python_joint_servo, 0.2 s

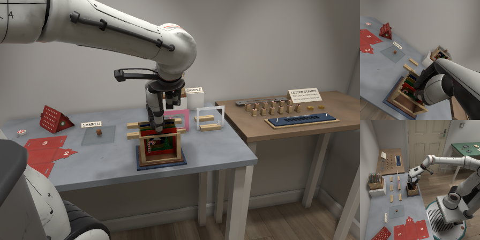R joints 43 -21 129 25 57 -82, 440 -182 120, 7 1 -100, 100 6 7, 2, tips 21 54 177, 33 78 178, 9 77 178, -15 61 79, -31 60 72. Torso joints 325. Base. Camera -224 -147 450, 89 -14 -43, -16 -99 -2
arm.servo_j([0.750, -0.362, 2.247, 0.431, 0.990, -1.435])
arm.gripper.move(0.002)
arm.move_thumb(0.021, 0.054, 0.177)
arm.move_index(0.033, 0.078, 0.178)
arm.move_middle(0.009, 0.077, 0.178)
arm.move_ring(-0.015, 0.061, 0.079)
arm.move_little(-0.031, 0.060, 0.072)
torso.move(0.325)
base.move(0.000, 0.000, 0.000)

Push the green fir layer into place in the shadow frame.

arm.servo_j([0.750, -0.365, 2.229, 0.413, 1.010, -1.424])
arm.gripper.move(0.018)
arm.move_thumb(0.021, 0.046, 0.177)
arm.move_index(0.033, 0.087, 0.178)
arm.move_middle(0.009, 0.086, 0.178)
arm.move_ring(-0.015, 0.059, 0.084)
arm.move_little(-0.031, 0.058, 0.076)
